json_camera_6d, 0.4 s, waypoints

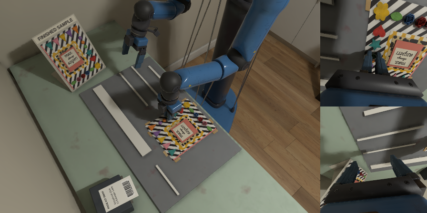R -128 -214 1044, -29 69 66, 60 68 -44, 94. L 37 36 992, 1 54 84, 60 67 -43, 14. Base. Camera 1692, 0 -54 -84
{"right": {"position": [-0.128, -0.214, 1.044], "rotation": [0.748, -0.267, 0.607, 0.595, 0.676, -0.435], "gripper": 0.094}, "left": {"position": [0.037, 0.036, 0.992], "rotation": [0.799, -0.510, 0.319, 0.601, 0.671, -0.434], "gripper": 0.014}, "base": [0.000, 0.000, 0.000]}

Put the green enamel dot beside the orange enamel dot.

{"right": {"position": [-0.128, -0.214, 1.044], "rotation": [0.748, -0.267, 0.607, 0.595, 0.676, -0.435], "gripper": 0.094}, "left": {"position": [0.037, 0.041, 1.000], "rotation": [0.799, -0.509, 0.319, 0.601, 0.671, -0.434], "gripper": 0.029}, "base": [0.000, 0.000, 0.000]}
